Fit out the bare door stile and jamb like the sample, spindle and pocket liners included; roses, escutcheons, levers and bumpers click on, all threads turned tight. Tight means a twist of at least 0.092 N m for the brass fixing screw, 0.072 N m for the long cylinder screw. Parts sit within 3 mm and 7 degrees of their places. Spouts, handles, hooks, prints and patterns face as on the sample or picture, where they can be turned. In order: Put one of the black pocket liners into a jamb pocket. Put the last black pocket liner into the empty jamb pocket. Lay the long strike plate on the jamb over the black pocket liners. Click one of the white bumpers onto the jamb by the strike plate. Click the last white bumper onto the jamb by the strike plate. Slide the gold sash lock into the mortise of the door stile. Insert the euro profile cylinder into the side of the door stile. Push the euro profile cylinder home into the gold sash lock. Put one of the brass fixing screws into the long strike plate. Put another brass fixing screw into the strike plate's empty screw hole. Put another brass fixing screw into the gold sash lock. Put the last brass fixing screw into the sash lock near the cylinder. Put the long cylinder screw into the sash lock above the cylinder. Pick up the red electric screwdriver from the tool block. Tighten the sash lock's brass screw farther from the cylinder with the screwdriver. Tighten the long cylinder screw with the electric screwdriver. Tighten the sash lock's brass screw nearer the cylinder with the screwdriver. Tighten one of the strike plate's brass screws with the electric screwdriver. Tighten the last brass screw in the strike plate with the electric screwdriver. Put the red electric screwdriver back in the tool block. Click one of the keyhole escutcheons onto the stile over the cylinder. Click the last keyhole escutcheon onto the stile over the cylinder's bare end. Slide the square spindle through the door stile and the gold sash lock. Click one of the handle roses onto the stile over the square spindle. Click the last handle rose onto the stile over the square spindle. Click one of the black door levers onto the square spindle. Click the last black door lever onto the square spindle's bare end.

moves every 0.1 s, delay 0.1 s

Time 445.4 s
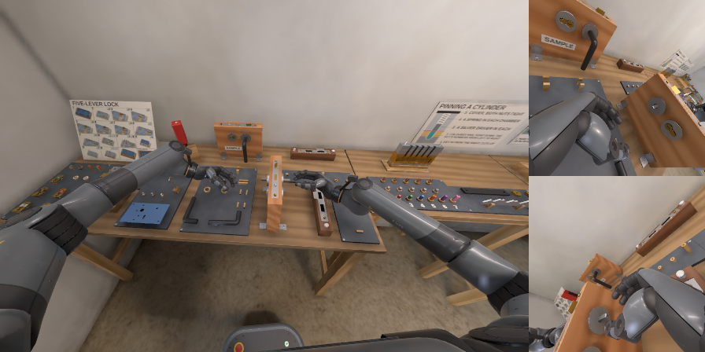C545 R535623368400504506506527596039t517519623i526574624m506574624r487540567e616590263 L466628366574539445458462417035t517479624i526428625m506428624r487460567e402575289

L487502498513513503500
L487502498513513503500
L487502498512513503500
L487502498512513503500
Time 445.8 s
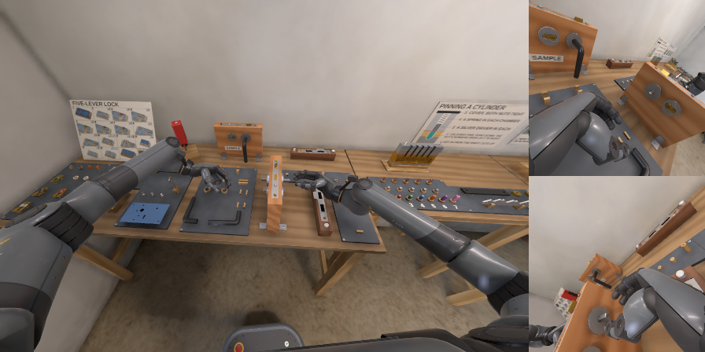C545 R535623368400504506506527596039t517519623i526574624m506574624r487540567e616590263 L460630365561553441444476421035t517479624i526428625m506428624r487460567e404575291

L487502498513513503500
L487502498513513503500
L487502497513513503500
L487502497513513503500
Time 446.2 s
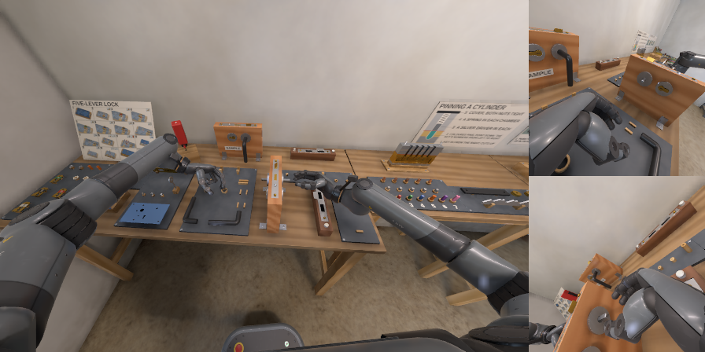C545 R535623368400504506506527596039t517519623i526574624m506574624r487540567e616590263 L454631365547566442430488429035t517479624i526428625m506428624r487460567e405575292

L486502497513513503500
L486502497513513503500
L487503496512513503500
L487503496512513503500e495495498
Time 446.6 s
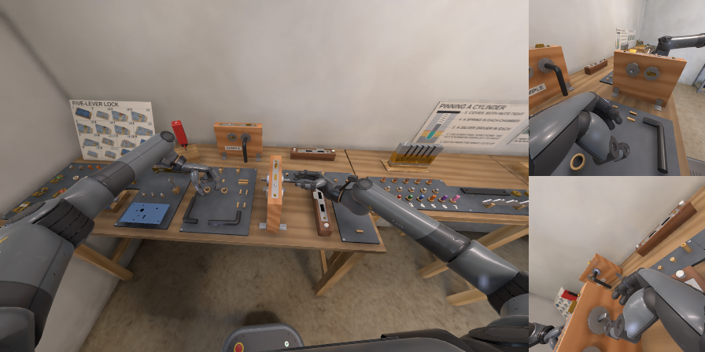C545 R535623368400504506506527596039t517519623i526574624m506574624r487540567e616590263 L448633364533579449418497443035t517479624i526428625m506428624r487460567e404574291

L486503496513513503500
L486502497513513503500
L486503496513513503500
L487502496513513503500
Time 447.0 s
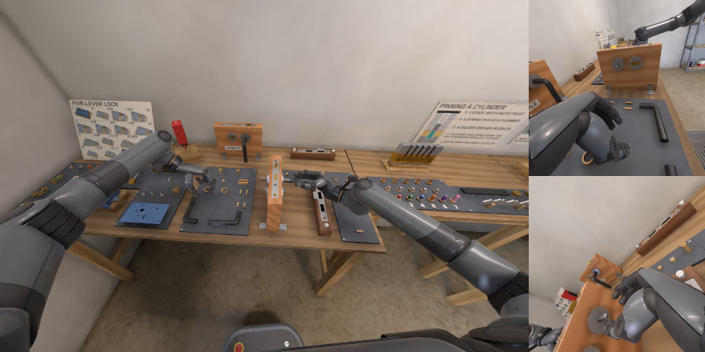C545 R535622368400503506506527596039t517519623i526574624m506574624r487540567e616589263 L441634362520589460409503460035t517479624i526428625m506428624r487460567e402572290

L487503496512513503500
L486503496512513503500
L486503496513513502500
L486503496513513502500
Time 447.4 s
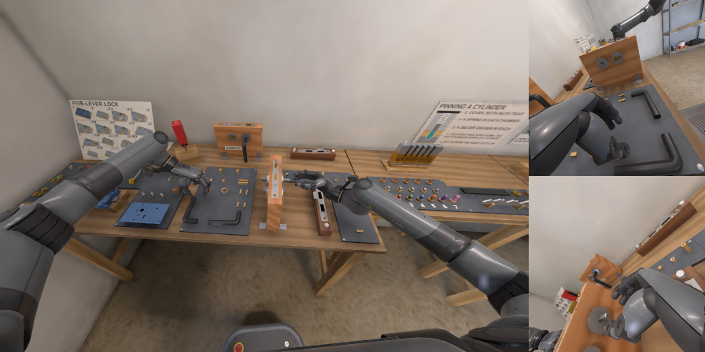C545 R535622368400504505506527596039t517519623i526574624m506574624r487540567e616589264 L436636361511595472403504476035t517479624i526428625m506428624r487460567e398572287

L486503496512513503500
L487503496511511503500
L490503497510510502500
L493502498507507501500
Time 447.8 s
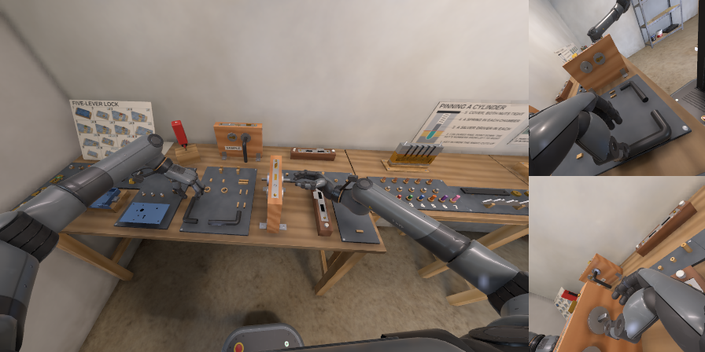C545 R535622368400504505506527596039t517519623i526574624m506574624r487540567e616589264 L429637360503600491400503498035t517479624i526428625m506428624r487460567e394572282

L495501498504504501500
L497500499502502501500
hold
L500500500501500500500
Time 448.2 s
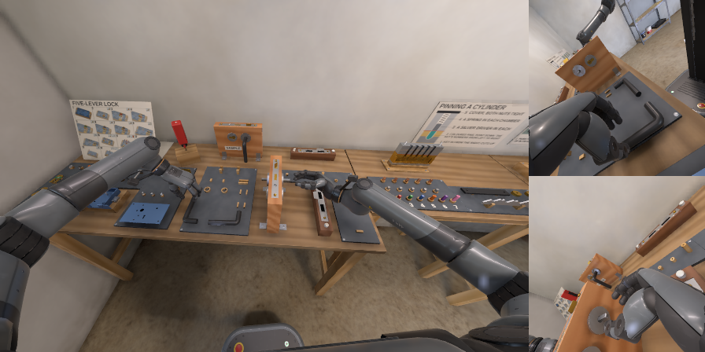C545 R535622368400504506506527596039t517519623i526574624m506574624r487540567e616589264 L427638360501600499400501506035t517479624i526428625m506428624r487460567e392572280

hold
hold
hold
hold
L500507500e502500504
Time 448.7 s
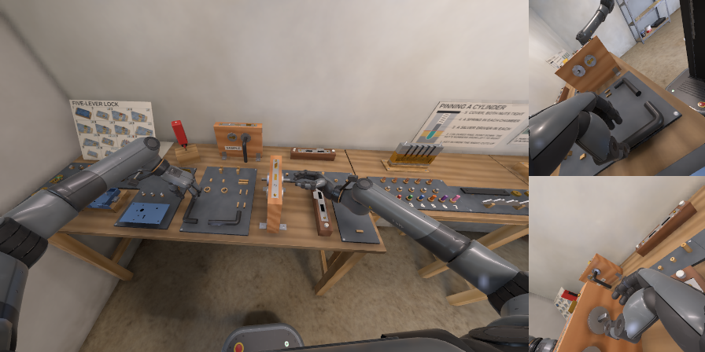C545 R535622368400504506506527596039t517519623i526574624m506574624r487540567e616589264 L426638360501600500400501506035t517479624i526428625m506428624r487460567e392572280

L499514500
L499520501
L499522501
L499518500500501500500
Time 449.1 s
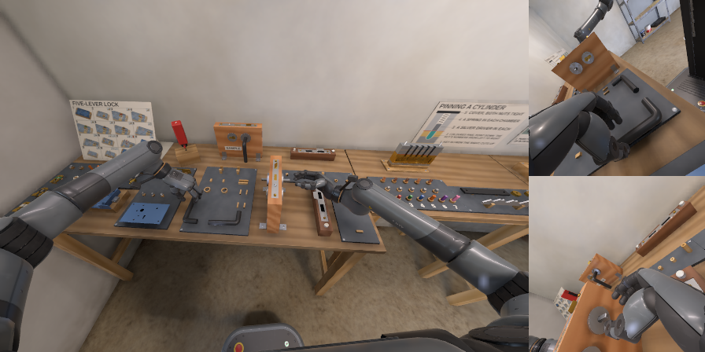C545 R535623368400504506506526596039t517519623i526574624m506574624r487540567e616590264 L426643360501600500400501506035t517479624i526428625m506428624r487460567e393574281

L500512500
L501506500
L500503500
hold
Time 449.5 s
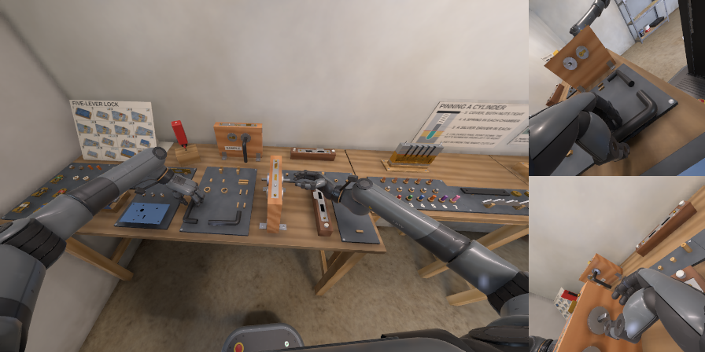C545 R535623368400504506506527596039t517519623i526574624m506574624r487540567e616590263 L426649360501600499400501507035t517479624i526428625m506428624r487460567e396576282

hold
Lt500496499i500502500m500502500
Lt500494499i500505500m500504500
Lt500494500
Li500505500m500504500
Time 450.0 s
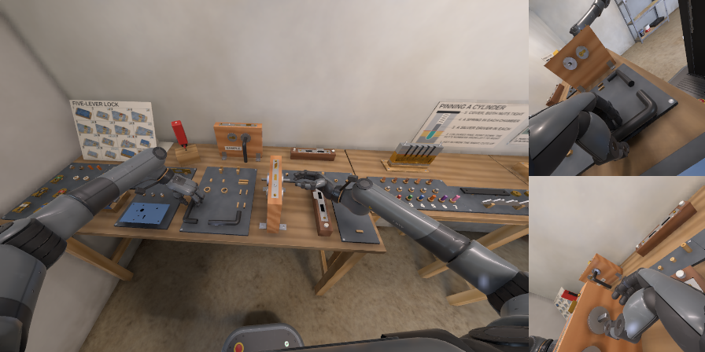C545 R535623368400504506506526596039t517519623i526574624m506574624r487540567e616590264 L426649360501600499400501507031t517476623i526428625m506429624r487460567e396576282

Lt500497500i500505500m500504500
Lt500496500i499505500m500504501
Lt500496500i499506500m500504501
Lt500496500i499506500m500505500
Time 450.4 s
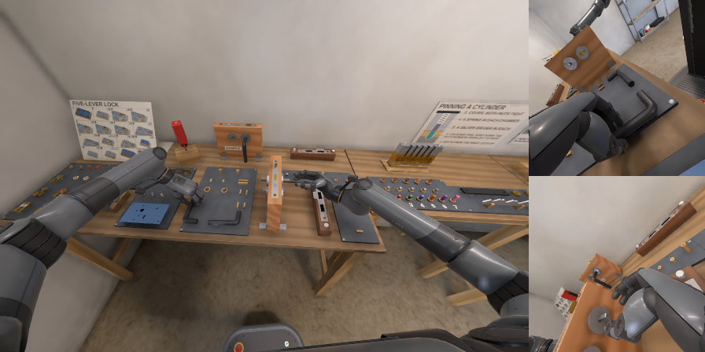C545 R535623368400503506506526596039t517519623i526574624m506574624r487540567e616590264 L426649360501600499400501507021t517472624i525433625m506434624r487460567e396576282

Lt500496500i499507500m500506500
Lt500501500i499507500m500501500
Lt500498499i500503499m500502499
Lt501484495i499509496m500507496r500500498
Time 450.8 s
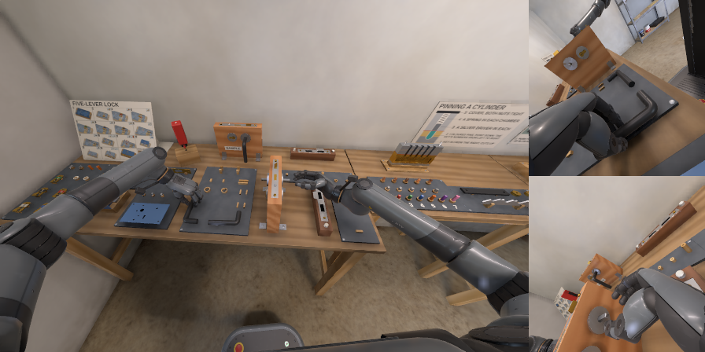C545 R535623368400503506506526596039t517519623i526574624m506574624r487540567e616590264 L426649360501600499400501507016t517470624i525438626m506438626r487460567e396576282

Lt503469488i499514494m500514493r500500497
Lt505461482i498520492m500518491
Lr500500497
Lr500500497
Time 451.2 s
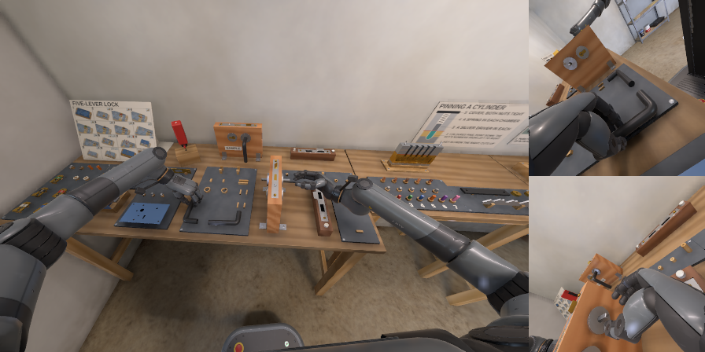C545 R535623368400503506506527596039t517519623i526574624m506574624r487540567e616590264 L426649360501600499400501507013t516468623i525439625m506438624r487460564e396576282

Lr500500497
Lr500500497
hold
R500499500t500502500i500498500m500498500 L499500500r500500497
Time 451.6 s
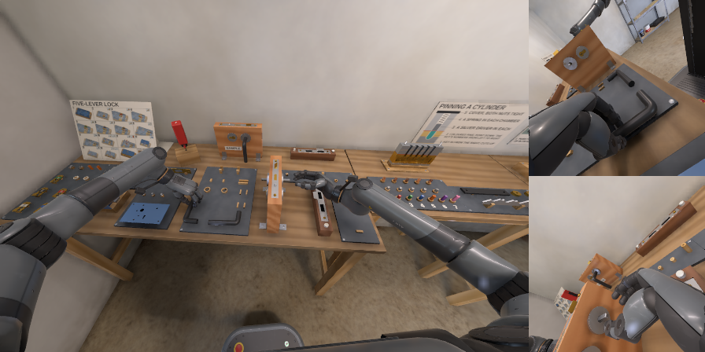C545 R535623368400503506506526596039t517519623i526574624m506574624r487540567e616590264 L426649360501600499400501507013t516467623i525439625m506438624r487460561e396576282

R498495501501502501500t500504500i500499500m500499500 L499494500
R496489501502505503500t500502500i500499500m500499500 L500485500
R494481501503508506500t500504500i500498500m500498500 L503473502500499499500i498520491r500499499
R492475502504510508500t500509498i500495499m500495499r500500497 L507466504500497496500
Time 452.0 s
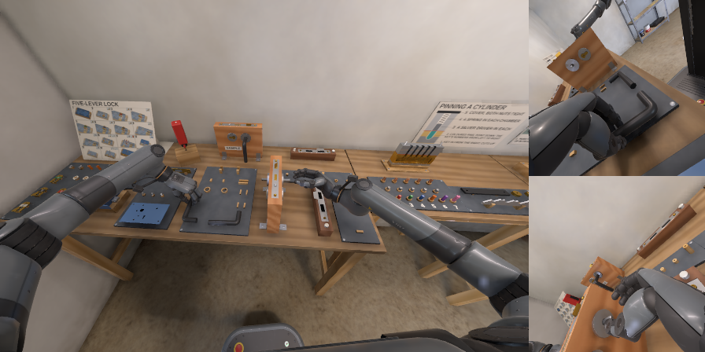C545 R535620368400501509509525596035t517522623i526573624m506573624r487540567e616589263 L426646360501600499400501506013t516467623i525439625m506438624r487460558e395575281

R490469503504512509500t500502500i500499500m500499500r500500501 L515464509500493491500e496490500
R489467503504514510500t500497500r500500501 L522467514500491487500r500499499e499493502
R488466504505514510500m500502501 L525468517500489485500
R487466504505514511500 L526469517501489485500
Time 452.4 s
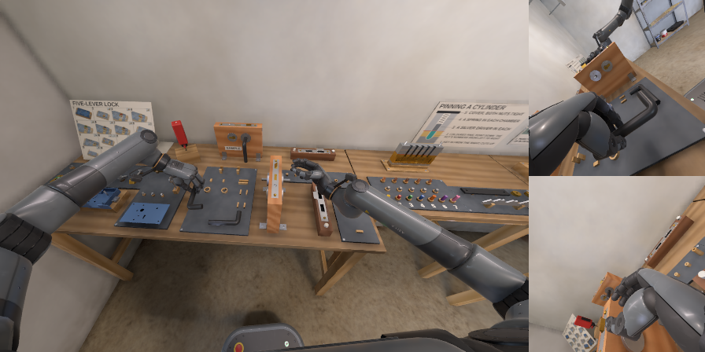C545 R530606370405486528525521595031t517524623i526571624m506571624r487540567e617590261 L434630365515599501401515496012t516468623i525439625m506438624r487458557e393571282

R487464504505514511500e488515503 L526468516501489485500
R487464504506514511500e484519504 L526468516501489484500
R488465504506514510500e481520507 L526469516501489484500
R487465504505514511500e478522509 L526470516500489484500
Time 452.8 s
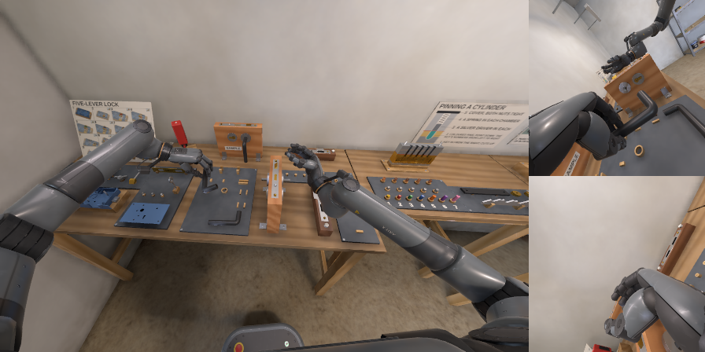C545 R525590373416469545541519589034t517522623i526571624m506572625r487540567e613595263 L446617373537593506409537480012t516468623i525439625m506438624r487458557e393572282

R487465504505514511500e473524511 L526469517500489484500
R487465505505514511500e468524513 L526469516501489485500
R486466505505514510500 L526470515501489485500
R486468504505515510500 L526469516501489484500
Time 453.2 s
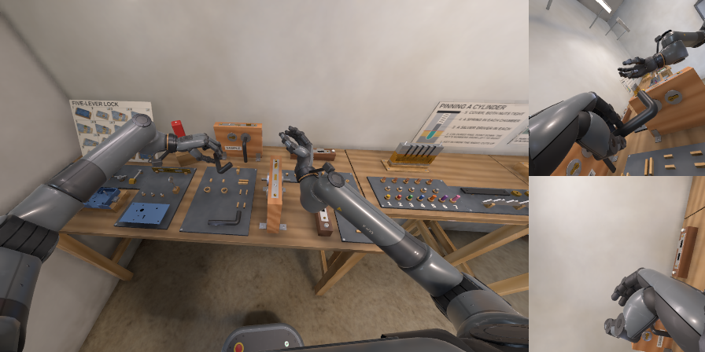C545 R520574375433453558556520581034t517522623i526571624m506572625r487540567e602604267 L458603380554583514424556467012t516468623i525439625m506438624r487458557e394573282

R487473504505515511500 L526469516501489484500
R488479505505514511500 L526469516501489484500t507464482i498520492r500499500
R488486505505514510500 L527470516501489485500e505504503
R488493504505514510500 L528470515501489485500e506503505
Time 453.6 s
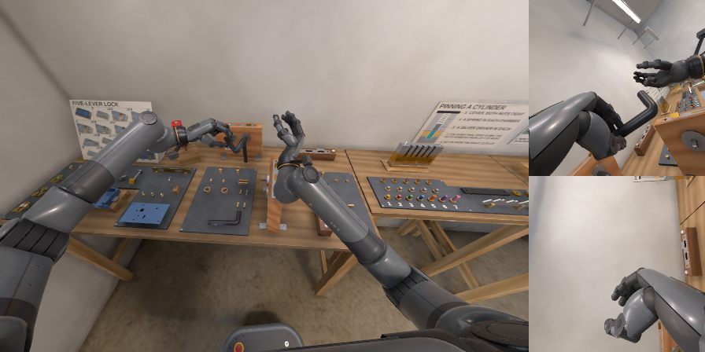C545 R516563378455440566569524569034t517522623i526571624m506572625r487540567e583613274 L469590388569568525445572457012t516468623i525439625m506438624r486457557e397577283

R489499504505514511500 L528470515501489484500e508504506
R489501504505514511500e463498515 L527470515501489484500
R490497508505512509500e473489523 L527470515501489485500
R491492512504509506500e481484527 L527470515500489485500
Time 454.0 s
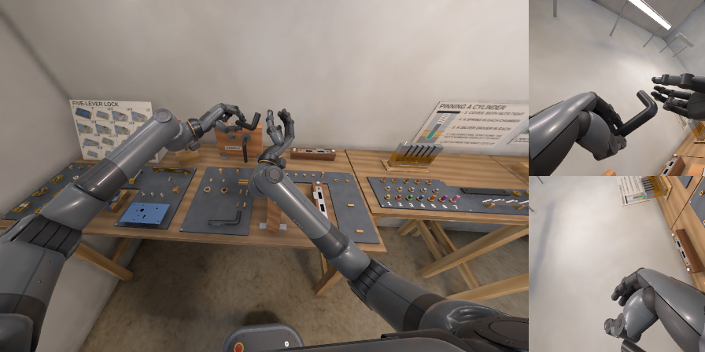C545 R512562380478430568577530556034t517522623i526571624m506572625r487540567e565615279 L481576395577551538470582451012t516467623i525439625m506438624r486457557e400578286

R494490512502505504500e490485523 L526473514500490486500
R498491509e497489516 L523476512501491488500
R500494505e500494509 L516483508501493492500
R500496503 L510489504501496495500
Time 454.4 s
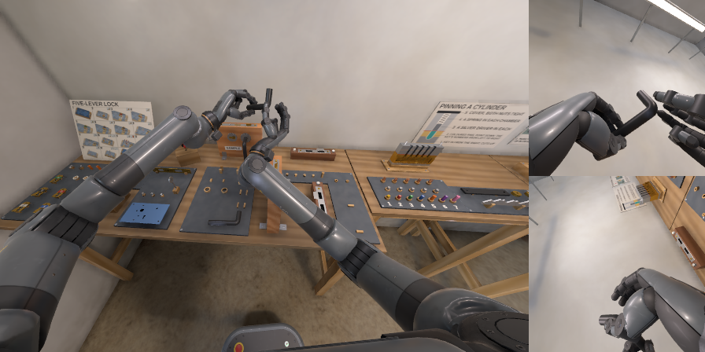C545 R510559385486427567579533551034t517522623i526571624m506572625r487540567e560609288 L492565401579536549493585448012t517467623i525439625m506438624r486457557e405577290

L504494502500498497500
L501497501500499498500
hold
L501500500
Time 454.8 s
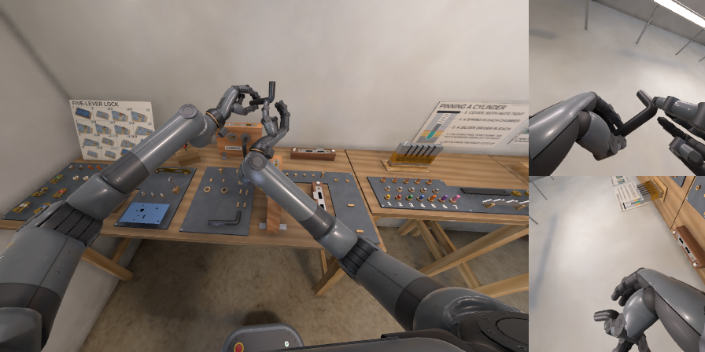C545 R510558385486427567579532552034t517522623i526571624m506572625r487540567e560608289 L493563402579533551498586448012t516467623i525439625m506438624r486457557e407577292

hold
hold
hold
R499496502499500501500e499496505
R498492505498500502500e499492509
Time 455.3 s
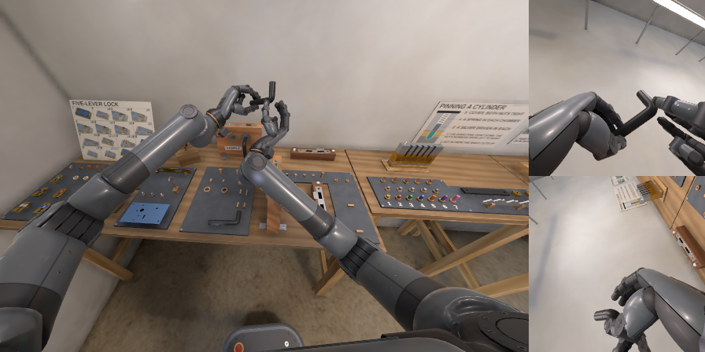C545 R510558385486427567579533552034t517522623i526571624m506572625r487540567e560609289 L494563402579533551498586449012t517467623i525439625m506438624r486457557e407577292

R497490507e499490512
R498490507499500501500e499490511
R499492506e499492508
R499494505e498495506
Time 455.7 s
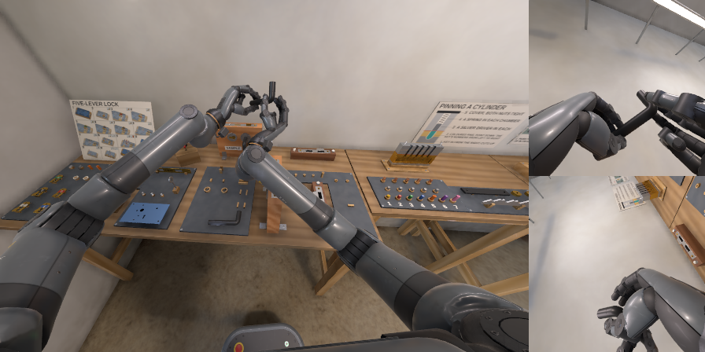C545 R509554388488428569579535551034t517522623i526571624m506572625r487540567e560605293 L494563402579533551498586449012t516467623i525439625m506438624r486457557e407577292

R500496503
R500497501
hold
R500499500
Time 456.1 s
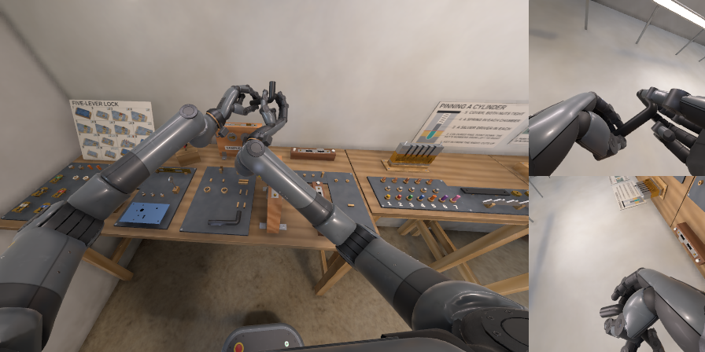C545 R509552390488428569579535551034t517522623i526571624m506572625r487540567e559603295 L494563402579533551498586449012t517467623i525439625m506438624r486457557e407577292

R500500500t500502500i500498500m500497500
Rt500504500i500496500m500495500
Rm500495500
Rt500504500i500496500m500495500
Ri500496500m500495500
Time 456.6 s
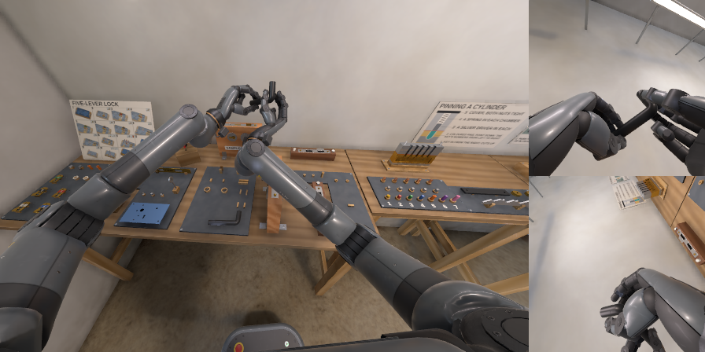C545 R509552390488428569579535551027t517524623i525568624m506568625r487540567e559603295 L494563402579533551498586449012t517467623i525439625m506438624r486457557e407577292

Rt500503500i500496500m500495500 Lt508464482
Rt500503500i500496500m500495500
Ri500496500m500494499
Rt500503500i500496500m500494499
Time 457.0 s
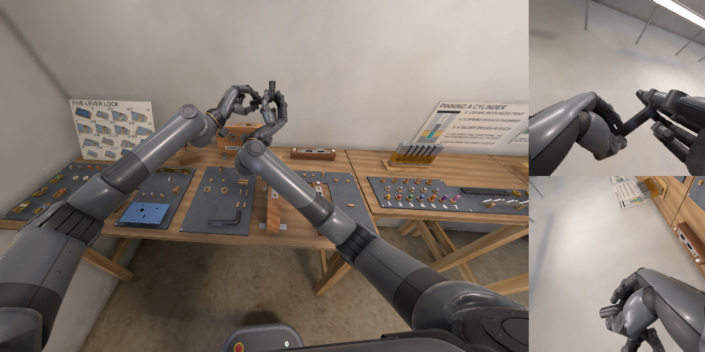C545 R509552390488428569579535551019t517528623i525564624m506562625r487540567e559603295 L494563402579533551498586449012t517467623i525438625m506439624r486457557e407577292

Rt499503500i500496500m500500499
Rt499499500i500496500m500501500
Rt500499500i500499500m500499500
Rt502515495i499493497m500490496r500500498
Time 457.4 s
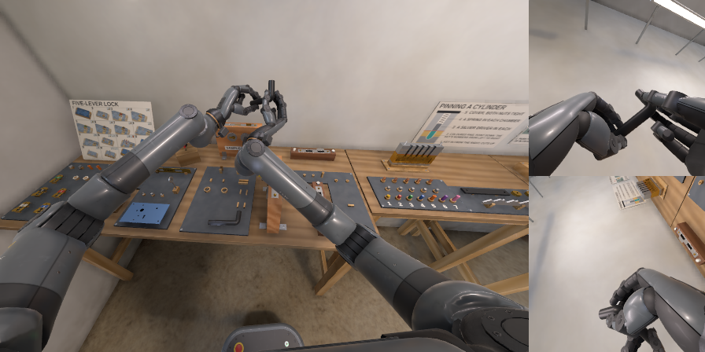C545 R509552390488428569579535551015t517529623i525561625m506560625r487540567e559603295 L494563402579533551498586449012t518468623i525438625m506439624r486457557e407577292

Rt503529489i499487494m500485493r500500497
Rt503527491i499488495m500487494
Rt503528489i499486495m500486493r500500497
Rm500485493r500500497
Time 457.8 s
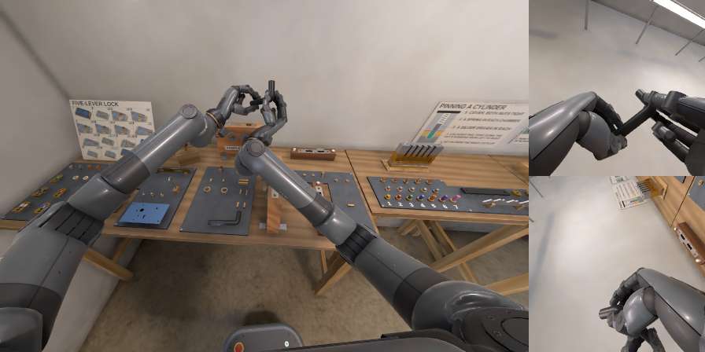C545 R509552390488428569579535551010t517532623i525559624m506558624r487540564e559603295 L494563402579533551498586449012t518468623i525439625m506439624r486457557e407577292

Rt504528488i499485494m500484492
Rt504529488r500500497
Rt504530487i499484493m500483491 Lt504472488i499516494m500513494
Rt504531486r500500497 Lt501490497i500506498m500505498
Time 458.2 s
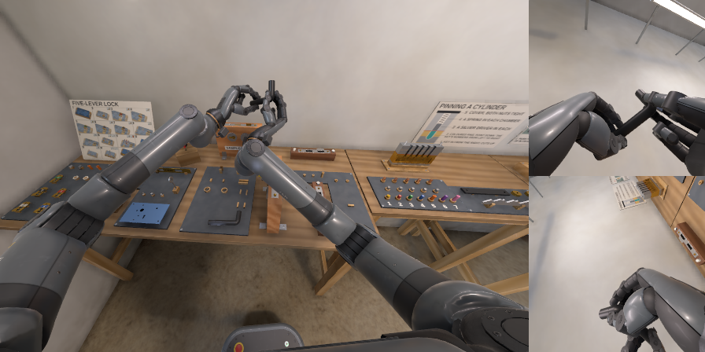C545 R509552390488428569579535551010t517532623i525559624m506559624r487540561e559603295 L494563402579533551498586449012t518468623i525439625m506439624r486457557e407577292

Ri499483493r500501497 Lt500501500i500499500m500499500
Rt504532485 Lt500501500
Rt505533484i499483492m500482490 Lt500501500i500498500m500498500
Ri499482492r500501499 Lt500501500i500498500m500498500
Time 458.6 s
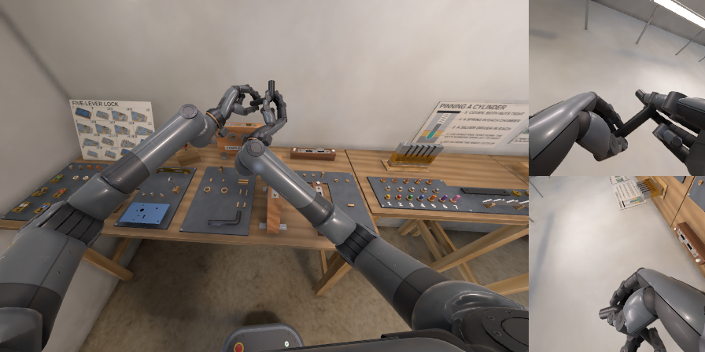C545 R509552390488428569579535551009t517533623i525559624m506559624r487541558e559603295 L494563402579533551498586449017t517471624i525437625m506438624r486457557e407577292

Rt505534484m500481490 Lt500505500i501494500m500494500r500501501
Rt505534483m500481489r500501499 Lt500508500i501492500m500492500r500501505
Rt505535483i498481492m500480489 Lt500508499m500494500r500503507
Rt505536482i498481491 Lt500504500i500497500r500502507
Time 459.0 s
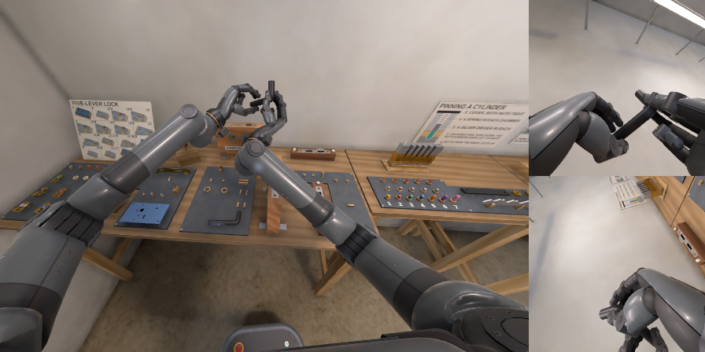C545 R509552390488428569579535551009t517533623i525559624m506559624r487542557e559603295 L494563402579533551498586448026t517475624i525432625m506432624r487458558e407577292

Rt505536481i498480491 Lt499500500m500499500r500501505
Rt506537480m500479488 Lr500500503
L499500499
L494498496t500499500r500500501
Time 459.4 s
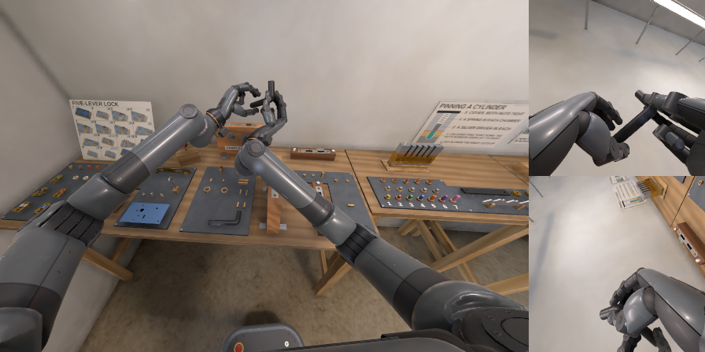C545 R509552390488429569579535551009t517533622i525559624m506559624r486542556e559603295 L494563402579533551498586448033t517478624i526429625m506429624r487460566e407577292

L488495492
L481492487
L478490485
R502501498499499498500 L481491487
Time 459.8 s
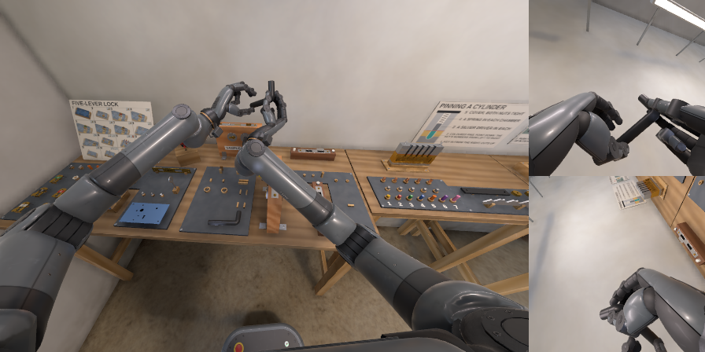C545 R509552390488429569579535551009t517533622i525559624m506559624r486542556e559603295 L489561399579533552498586448032t516478624i526429625m506429624r487460566e402575289

R506505497499497496500 L487494491
R511509495498494493500 L494497495
R514511492498491490500
R517513491497490488500
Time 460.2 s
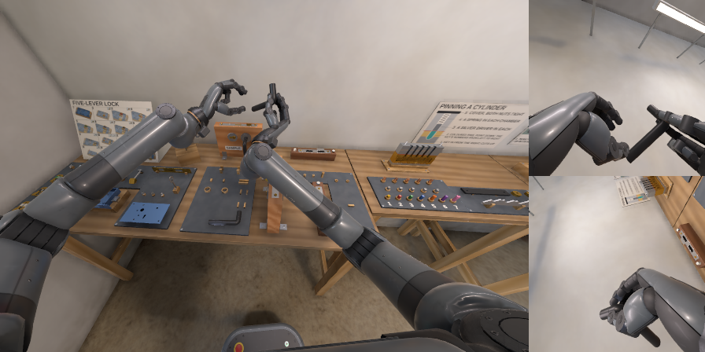C545 R511554389480431569578532554009t517533622i525559624m506559624r486542556e566605293 L483558395579533552498586448032t516478624i526429625m506429624r487460566e397573285

R517515490497489487500
R517515489497488487500
R517515489497488486500e550487481
R517515490497488486500e549481482
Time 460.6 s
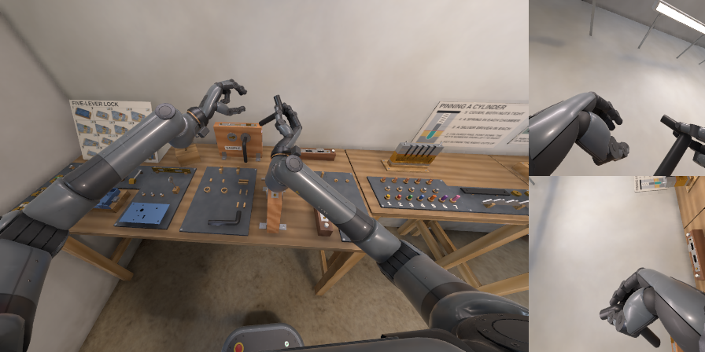C545 R516560385460439568574522563009t517533622i525559624m506559624r486542556e584605285 L483558395579533551498586448032t516478624i526429625m506429624r487460566e397574285

R518515490497488486500
R517515490497488487500
R517515491497488486500
R516515491497488486500
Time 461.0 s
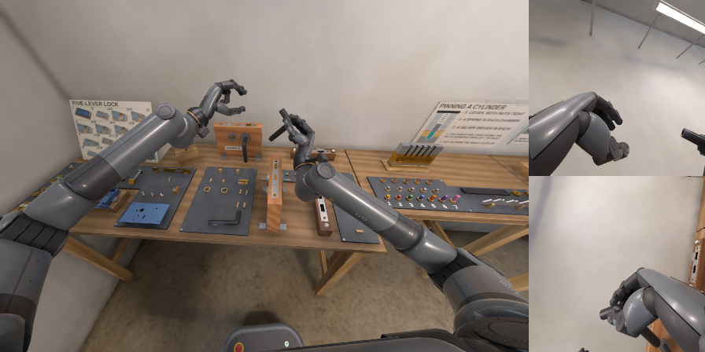C545 R523568380434454560564510577009t517533622i525559624m506559624r486542556e604596276 L483558395579533551498586448032t516478624i526429625m506429624r487460566e397574285

R516514490497488486500
R517514491496489487500
R517515491496489487500
R516517491497488486500
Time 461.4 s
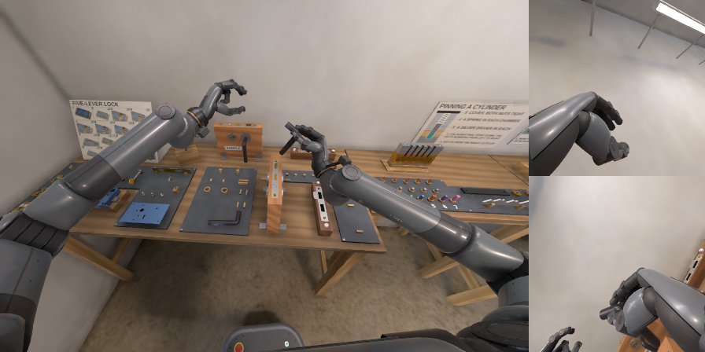C545 R529576375417473549551503586009t517533622i525559624m506559624r486542556e618583269 L483558395579533551498586449032t516478624i526429625m506429624r487460566e397574285

R515520491497488486500t505536481i498479490
R514524492497488486500
R513529493497488486500
R513535494496488486500
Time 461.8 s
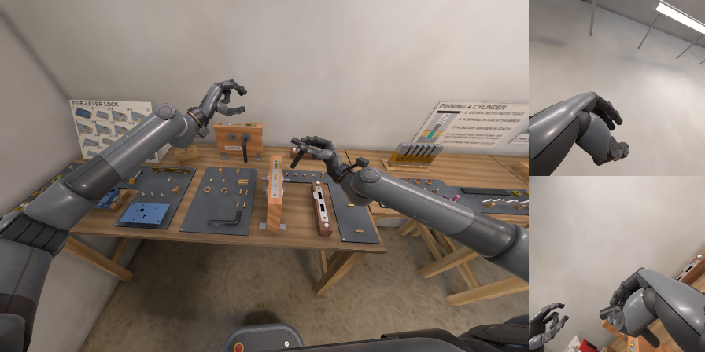C545 R535585371406493534534499594009t517533622i525559624m506559624r486542556e624573263 L483558395579533551498586449032t516478624i526429625m506429624r487460566e397574285

R512539494496488487500
R511542494497488487500
R510544494497489487500e491524493
R506542495497491489500
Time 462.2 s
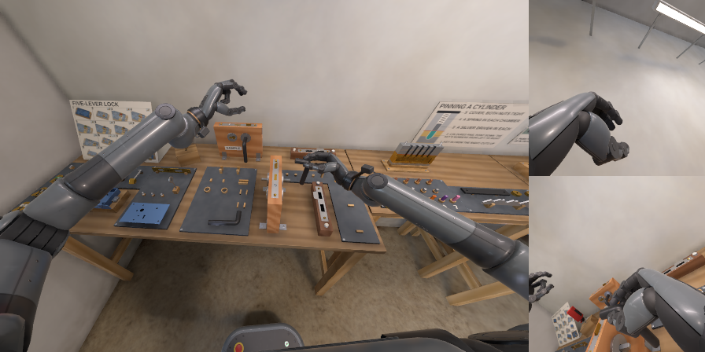C545 R540602368402514517517499599009t517533622i525559624m506559624r486542556e622582257 L483558395579533551498586448032t516478624i526429625m506429624r487460566e397574285

R502536497498493492500
R498526498
R497515499500499498500
R497508499
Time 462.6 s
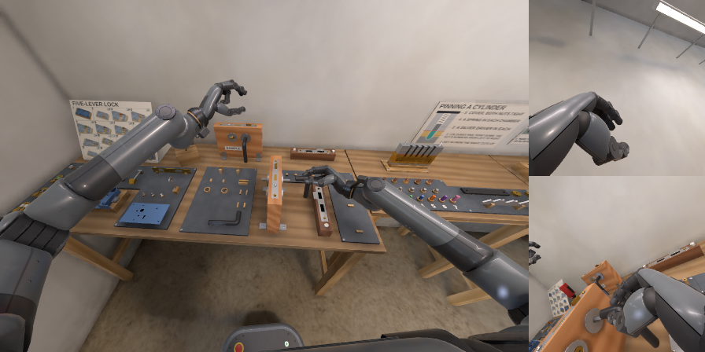C545 R542618366403525506506500600009t517533622i525559624m506559624r486542556e618589257 L483559395579533551498586448032t516478624i526429625m506429624r487460566e397574285

R499504500
hold
hold
hold
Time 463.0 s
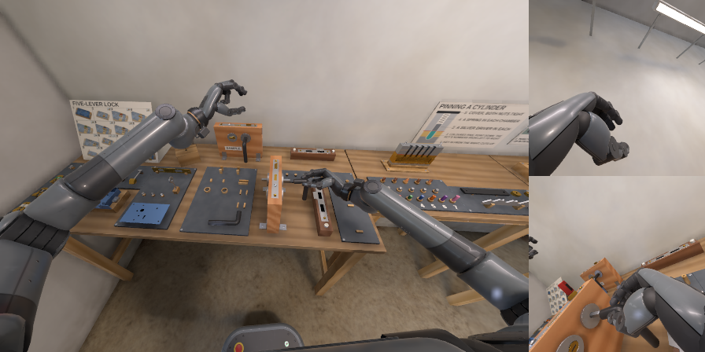C545 R541621366404526506506500600009t517533622i525559624m506559624r486542556e617591257 L483558395579533551498586448032t516478624i526429625m506429624r487460566e397574285

R499499500
hold
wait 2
R497501500500501501500
R495501501499503502500
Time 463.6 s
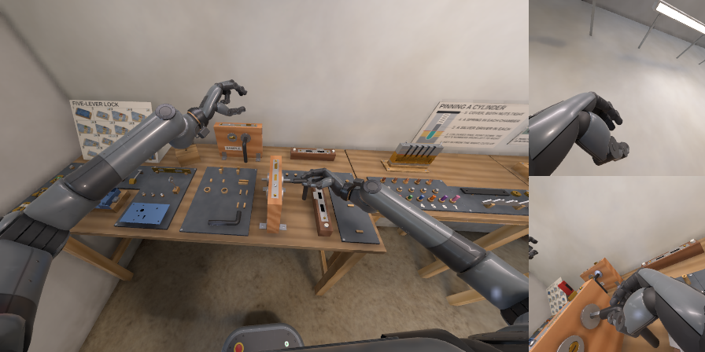C545 R541621366404526506506500600009t517533622i525559624m506559624r486542556e617590257 L483559395579533551498586448032t516478624i526429625m506429624r487460566e397574285

R493501501499503503500
R494501501500502502500
R497501500500502501500
R499500500
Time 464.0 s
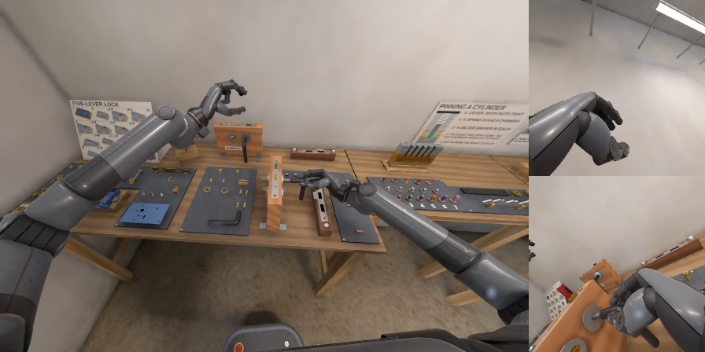C545 R539622366403523509510501600009t517533622i525559624m506559624r486542556e617591258 L483559395579533551498586448032t516478624i526429625m506429624r487460566e397574285

hold
hold
R499500500
R498500500
R497500500
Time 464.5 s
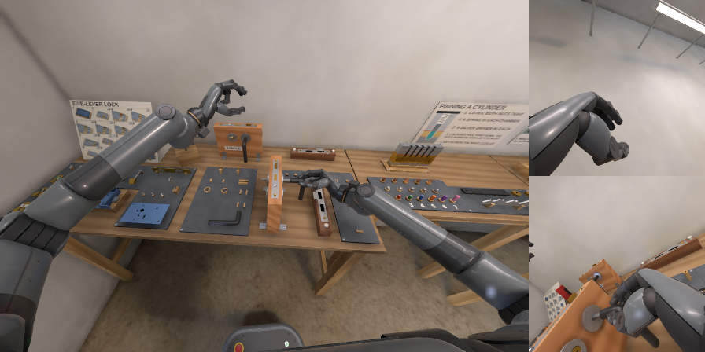C545 R538622366403523510511501599009t517533622i525559624m506559624r486542556e617591258 L483558395579533551498586448032t516478624i526429625m506429624r487460566e397574285

R496499500
R496499500
R497499500
R497500500
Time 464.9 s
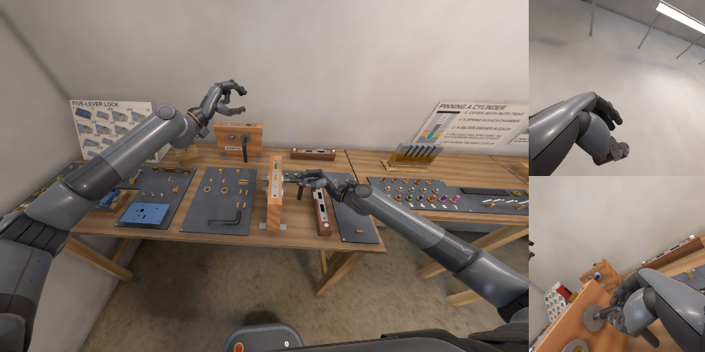C545 R537622367403523510511501599009t517533622i525559624m506559624r486542556e617590259 L483559395579533551498586448032t516478624i526429625m506429624r487460566e397574285

R497500500
R497500500
hold
hold
